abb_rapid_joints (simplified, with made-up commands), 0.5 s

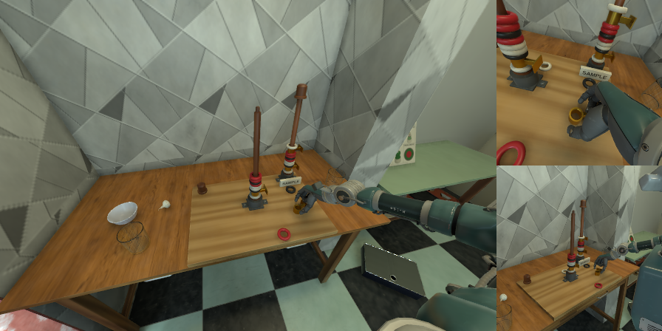R joints 84 95 -109 102 -92 22 -145, 471 -435 63, 15 41 -90, 94 -35 0, 34, tips 15 13 125, 15 80 126, 6 43 74, -10 40 66, -21 39 59. Torso joints 671. Base. Head -25 35. Camera 131 -43 609, 74 -34 -58, -42 -91 0
MoveAbsJ [84.2,95.5,-108.7,102.2,-92.5,22.1,-145.0], v10, fine, tool0;
g_MoveTo 34.0;
Set_thumb [15.2,12.8,124.7];
Set_index [15.2,80.2,125.7];
Set_middle [6.0,43.4,74.1];
Set_ring [-9.8,40.4,65.7];
Set_little [-21.3,39.3,59.3];
Set_torso [670.9];
Set_base [0.0,0.0,0.0];
Set_head [-24.7,35.5];

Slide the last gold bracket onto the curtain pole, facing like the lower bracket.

MoveAbsJ [82.1,93.5,-110.4,100.2,-92.1,18.2,-145.3], v50, fine, tool0;
g_MoveTo 21.6;
Set_thumb [15.3,21.0,124.7];
Set_index [15.2,70.3,125.7];
Set_middle [6.5,43.7,74.5];
Set_ring [-9.8,41.3,65.8];
Set_little [-21.1,39.3,59.4];
Set_base [0.0,-0.1,0.0];
